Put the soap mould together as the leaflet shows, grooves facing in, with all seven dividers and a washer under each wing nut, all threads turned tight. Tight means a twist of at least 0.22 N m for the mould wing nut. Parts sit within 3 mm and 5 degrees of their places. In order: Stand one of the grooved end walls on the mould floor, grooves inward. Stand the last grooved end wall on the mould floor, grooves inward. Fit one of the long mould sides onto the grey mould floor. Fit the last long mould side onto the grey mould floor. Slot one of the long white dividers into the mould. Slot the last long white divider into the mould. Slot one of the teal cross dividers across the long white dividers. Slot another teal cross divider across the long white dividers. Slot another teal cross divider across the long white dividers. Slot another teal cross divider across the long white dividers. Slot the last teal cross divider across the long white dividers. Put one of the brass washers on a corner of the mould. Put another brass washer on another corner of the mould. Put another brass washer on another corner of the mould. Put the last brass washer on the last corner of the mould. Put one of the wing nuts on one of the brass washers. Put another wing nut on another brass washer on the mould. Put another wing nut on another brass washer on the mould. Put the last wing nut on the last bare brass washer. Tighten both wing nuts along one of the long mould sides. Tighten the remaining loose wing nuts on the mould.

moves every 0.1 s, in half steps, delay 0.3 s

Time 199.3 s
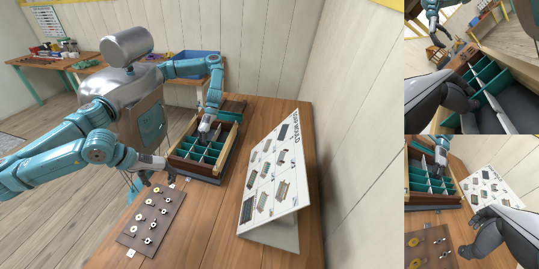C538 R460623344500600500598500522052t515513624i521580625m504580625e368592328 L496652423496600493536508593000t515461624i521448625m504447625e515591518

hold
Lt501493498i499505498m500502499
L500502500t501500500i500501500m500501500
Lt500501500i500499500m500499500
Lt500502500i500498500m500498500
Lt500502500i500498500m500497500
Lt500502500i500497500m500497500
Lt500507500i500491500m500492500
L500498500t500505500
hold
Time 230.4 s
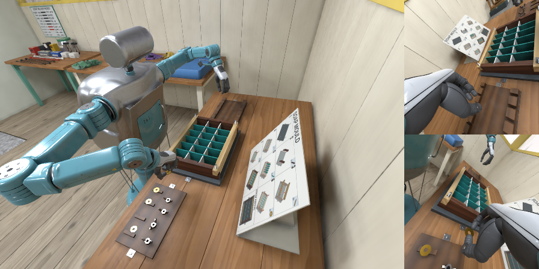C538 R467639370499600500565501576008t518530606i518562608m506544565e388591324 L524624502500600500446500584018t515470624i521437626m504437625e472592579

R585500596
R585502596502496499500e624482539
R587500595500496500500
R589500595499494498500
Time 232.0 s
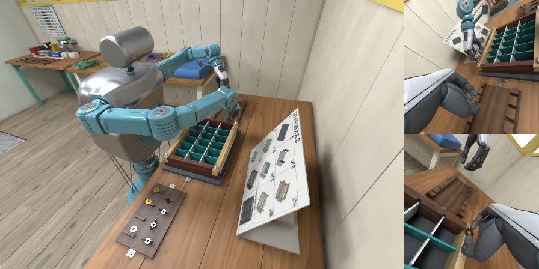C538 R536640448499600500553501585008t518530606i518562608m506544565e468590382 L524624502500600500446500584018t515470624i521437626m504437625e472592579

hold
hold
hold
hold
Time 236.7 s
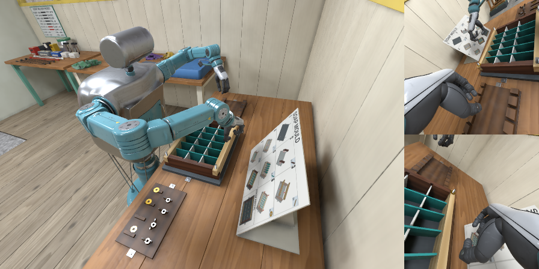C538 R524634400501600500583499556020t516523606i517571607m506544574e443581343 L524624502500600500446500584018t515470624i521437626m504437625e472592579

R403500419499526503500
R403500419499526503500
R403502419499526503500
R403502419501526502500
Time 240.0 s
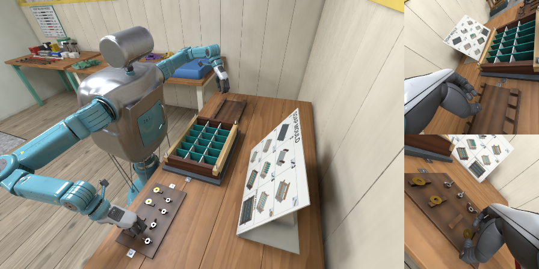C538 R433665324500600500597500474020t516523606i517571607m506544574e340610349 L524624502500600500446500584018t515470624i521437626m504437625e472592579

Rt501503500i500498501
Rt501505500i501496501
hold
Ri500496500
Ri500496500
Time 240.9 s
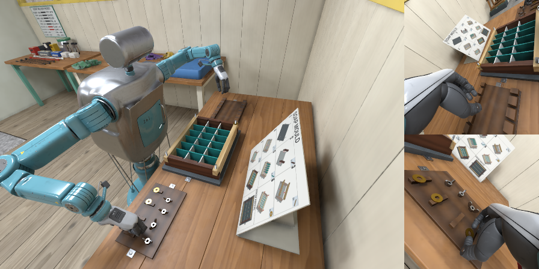C538 R433666324501600500597499474011t517528606i518564607m506544574e340610349 L524624502500600500446500584018t515470624i521437626m504437625e472592579

Rt500504500i500496500
Rt500500499i500499500
Rt501502499i501497499m500500498
R498502501t501503498m500500497e501506502
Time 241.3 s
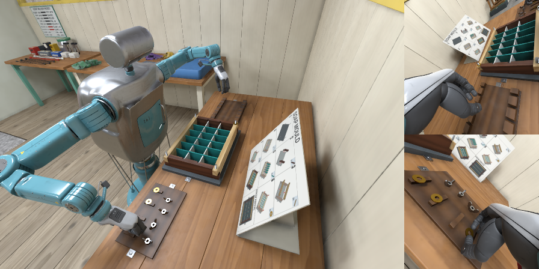C538 R433665324501600500597499474008t517530607i518562608m506544574e340610349 L524624502500600500446500584018t515470624i521437626m504437625e472592579

R498492501m500500497e503506501
R498478501i500496499m500500497e499502503
R500456500m500500497e500496500
R500440500m500500497e500498500
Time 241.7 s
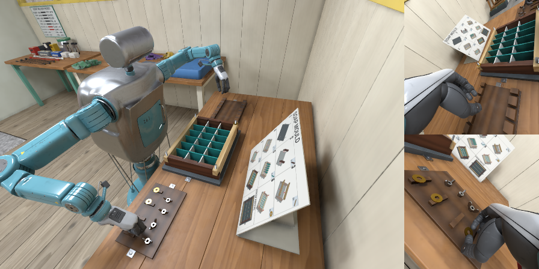C538 R433665324500600500597500474007t518531606i518562608m506544571e340610349 L524624502500600500446500584018t515470624i521437626m504437625e472593579

R500434500
R503430501500498500500t499502499i501495497m500500497
R515430507501494502500
R535432514501486502500e533484462
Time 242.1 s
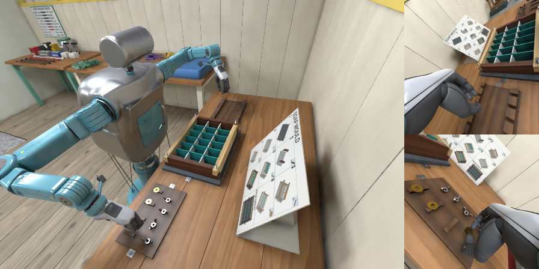C538 R433654324501600500597499474007t518531606i518562609m506544568e340610349 L524624502500600500446500584018t515470624i521437626m504437625e472592579

R567450526500476500500m500501498e556478445
R594472535500466500500e579468432
R610488542500460500500
R614496547500456500500
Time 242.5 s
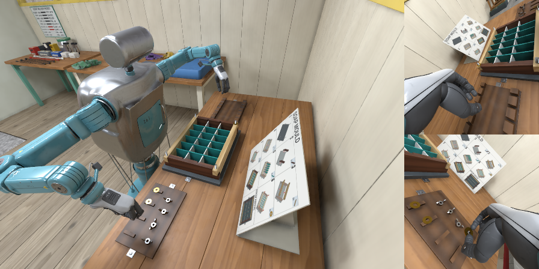C538 R440641327500600500599500483007t517531607i518562608m506544565e346606342 L524624502500600500446500584018t515470624i521437626m504437625e472593579

R610500559502454499500
R601502571502452499500
R581500589501452497500
R559500606499450498500
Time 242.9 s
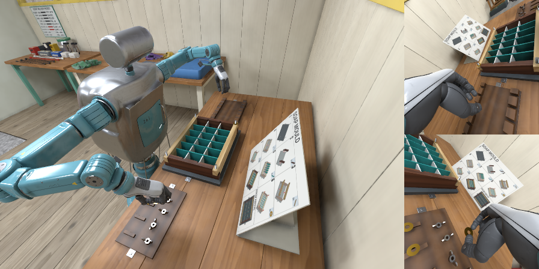C538 R463639337499600500599501514008t517531607i518562608m506545564e368595328 L524624502500600500446500584018t515470624i521437626m504437625e472592579

R537500616499452498500
R520500623501454497500t500502499i501496498
R510502624502456499500e570474499
R510500624502456499500e581468506
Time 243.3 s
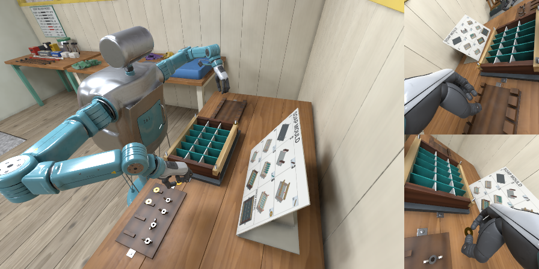C538 R476639361500600499586500551008t517531607i518562608m506545564e387588324 L524624502500600500446500584018t515470624i521437626m504437625e472592579

R512500624500456500500t500502498
R511500626500456500500
R509500627502458499500
R510500624502458499500e608484538
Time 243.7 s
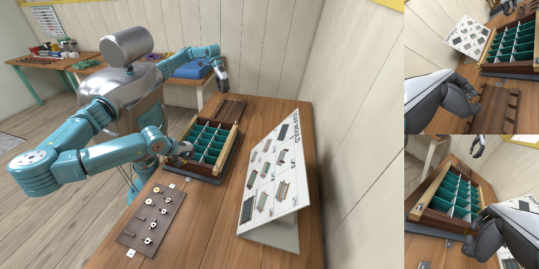C538 R479639387500600499566501575008t517531607i518562608m506545564e404582325 L524624502500600500446500584018t515470624i521437626m504437625e472592579

R510500624502456499500e610484548
R512500624500456500500e609488557
R510498624502456499500e607498569
R510500624502456499500e602504577
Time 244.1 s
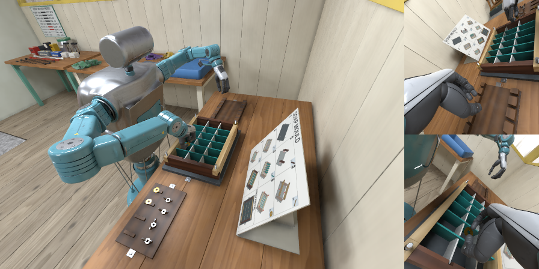C538 R481639413500600499540500592008t518531607i518562608m506545564e427579333 L524624502500600500446500584018t515470624i521437626m504437625e472593579

R510500624502456499500
R511500626502458499500
R510500624500458500500
R512500622500458500500e570520613
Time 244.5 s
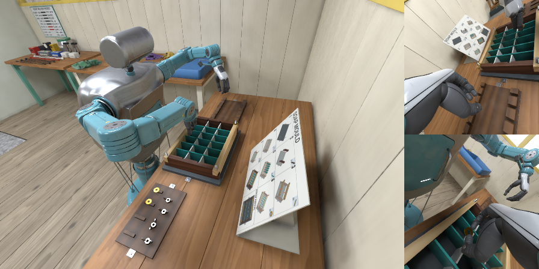C538 R483639435500600500513500599008t518531607i518562608m506545564e449579349 L524624502500600500446500584018t515470624i521437626m504437625e472592579

R509500616501460497500
R509502603501464497500
R506508573502474499500
R504512544502484499500e516536548
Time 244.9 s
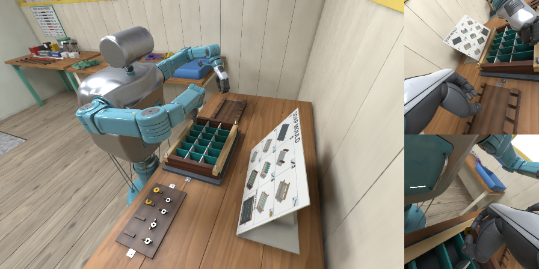C538 R485639461500600500483500599008t518531607i518562608m506545564e464584372 L524624502500600500446500584018t515470624i521437626m504437625e472592579

R503512518e508528521
Re502514506
R500500500
hold
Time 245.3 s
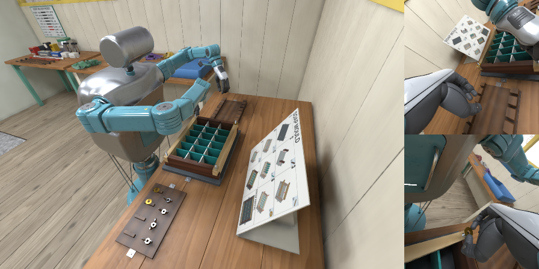C538 R486641472500600500470500595008t518531607i518562608m506545564e468590384 L524624502500600500446500584018t515470624i521437626m504437625e472593579

hold
hold
hold
R503506501
R505510502
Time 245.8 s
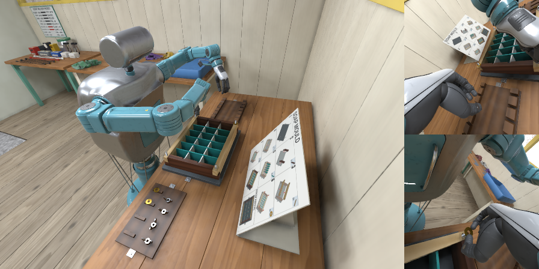C538 R486641472501600500470500595008t518531607i518562608m506545564e468591384 L524624502500600500446500584018t515470624i521437626m504437625e472592579

R503514503498500501500
R501512502
hold
hold
hold
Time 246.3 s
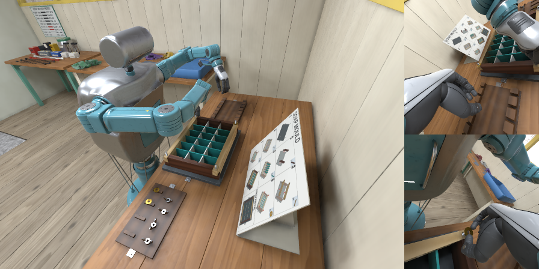C538 R486643472500600500470500595008t518531607i518562608m506545564e468592385 L524624502500600500446500584018t515470624i521437626m504437625e472592579

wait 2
R501508497
R501514497
R500518500
R500518500
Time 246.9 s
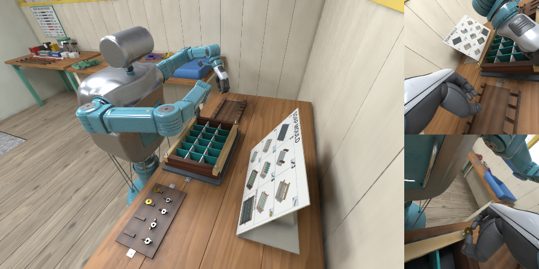C538 R487644472500600500470501595008t518531607i518562608m506545564e468592385 L524624502500600500446500584018t515470624i521437626m504437625e472592579

R500512500
hold
hold
Rt500501499
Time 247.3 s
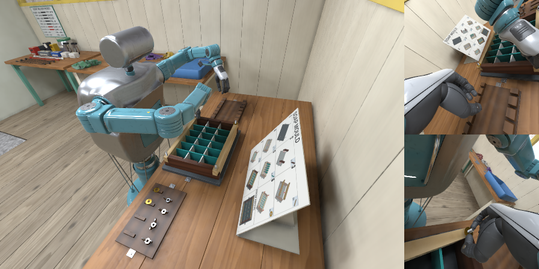C538 R487648472500600500470501595008t518531607i518562608m506545564e468594385 L524624502500600500446500584018t515470624i521437626m504437625e472592579

R500498500i500499500
Rt500499500i500501500
Rt500498500i500502500
Rt500497501i500502500
Rt499494501i499506500m500499503
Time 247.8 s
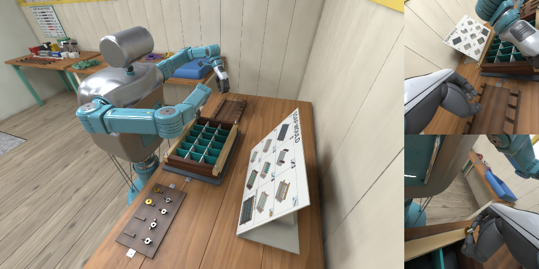C538 R487647472500600500470501595008t518531606i518562608m506545564e468594385 L524624502500600500446500584018t515470624i521437626m504437625e472592579

Rt499494500i499507500m500499506
Rm500499507
Rm500500506
R500494500m500500504
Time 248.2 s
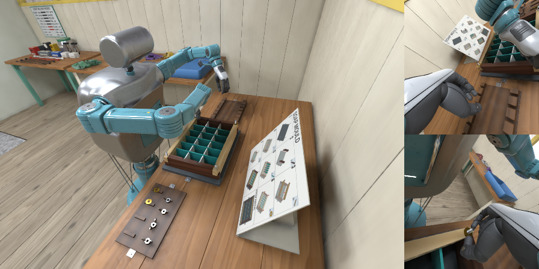C538 R487647472500600500470501595016t517525607i517568608m506544567e468594385 L524624502500600500446500584018t515470624i521437626m504437625e472592579

R500480500
R498460494
R492440479500504500500m500500501e493460475
R484434457500512500500e485454448
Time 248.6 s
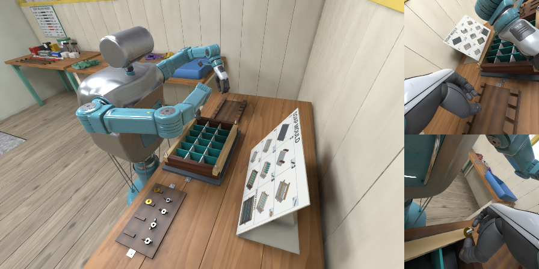C538 R487646472500600500470501595019t517523607i517571608m506544573e468593385 L524624502500600500446500584018t515470624i521437626m504437625e472592579

R472452425500520500500e470458413
R463478401501524502500e453470387
R460492387501528502500
R459498385501528502500
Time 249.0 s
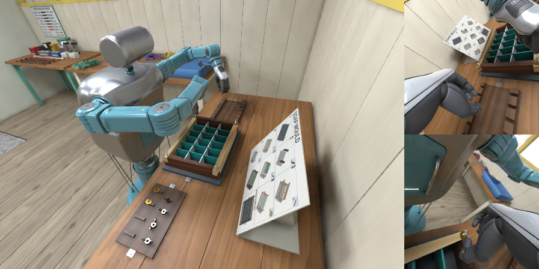C538 R483634463501600500477501597019t517523607i517571608m506544574e465585375 L524624502500600500446500584018t515470624i521437626m504437625e472592579

R457500386499528503500
R457502386498528501500e406494398
R457502386498530501500e394496405
R459502385501530502500e382504414
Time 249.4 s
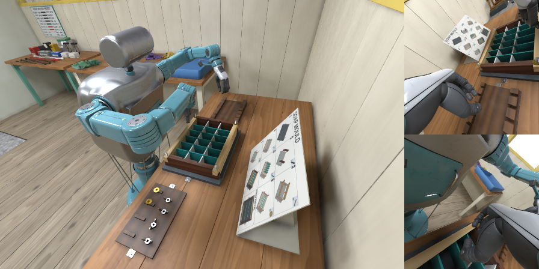C538 R475633440500600500497500600019t517523607i517571608m506544574e450583350 L524624502500600500446500584018t515470624i521437626m504437625e472592579

R459500385499528503500e373508424
R458500383498528501500e363516436
R457500386498528501500e358520451
R458502383499528503500e355522467
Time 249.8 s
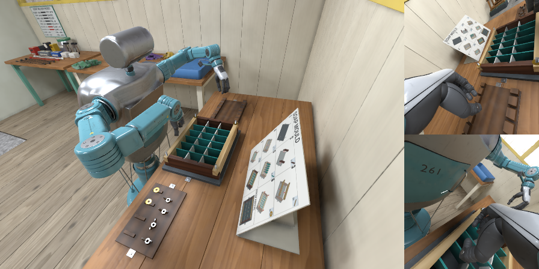C538 R466633417501600501518499598019t517523607i517571608m506544574e426583332 L524624502500600500446500584018t515470624i521437626m504437625e472593579

R458502383499528503500
R458502383498530501500
R459500385498530501500
R458500383499528503500
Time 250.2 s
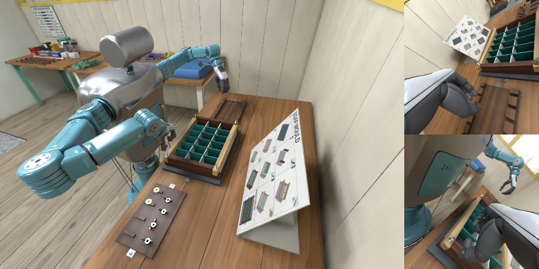C538 R457633393501600501538499593019t517523607i517571608m506544574e396588324 L524624502500600500446500584018t515470624i521437626m504437625e472592579

R458502383499528503500
R459506385498528501500
R461514391498528501500e424522531
R467530408498524501500e443520526
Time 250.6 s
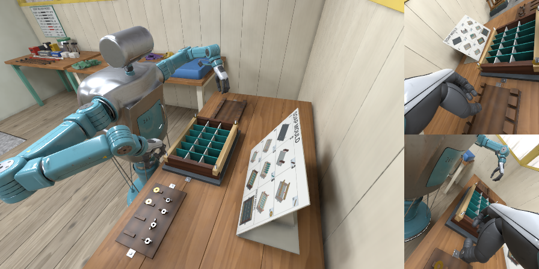C538 R448633367501600500559499581019t517523607i517571608m506544574e370593328 L524624502500600500446500584018t515470624i521437626m504437625e472592579

R479554438499514503500e466512517
R490570467498506501500e484504508
R496578489e496504501
R500574496
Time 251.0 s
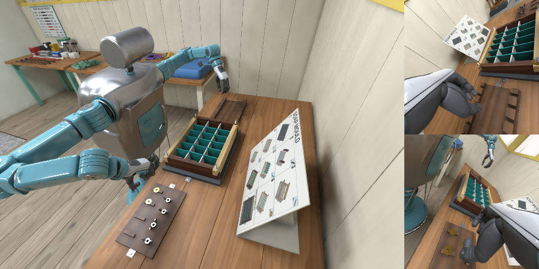C538 R442639351501600500569499572019t517523607i517571608m506544574e357596333 L524624502500600500446500584018t515470624i521437626m504437625e472592579

R499560498
R500544500
R500522500
hold
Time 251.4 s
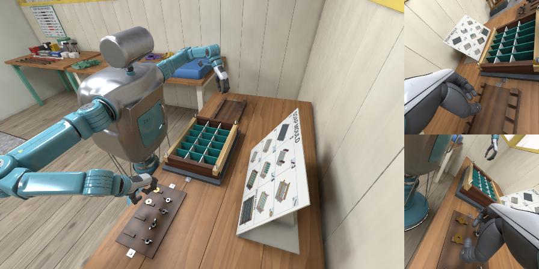C538 R441655350500600500569500572019t517523607i517571608m506544574e357597334 L524624502500600500446500584018t515470624i521437626m504437625e472592579

hold
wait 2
R501514502500502500500
R501528502
R500534500
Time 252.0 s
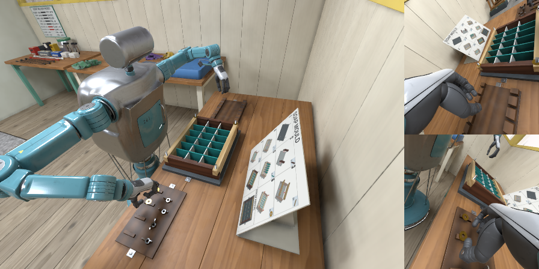C538 R442657349500600499569500572019t517523607i517571608m506544574e357597333 L524624502500600500446500584018t515470624i521437626m504437625e472592579

R499530498
R498520501
hold
hold
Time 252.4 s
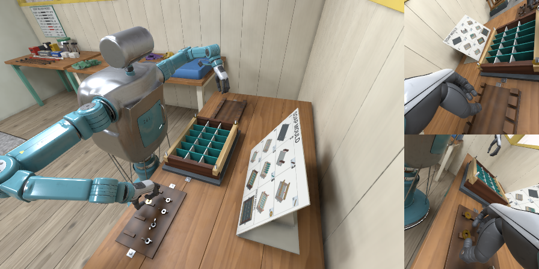C538 R442663350500600500570500571019t517523607i517571608m506544574e358597333 L524624502500600500446500584018t515470624i521437626m504437625e472592579

hold
Rt500503500i500497500
Rt501505500i501495500
Ri501495500
Ri501495500
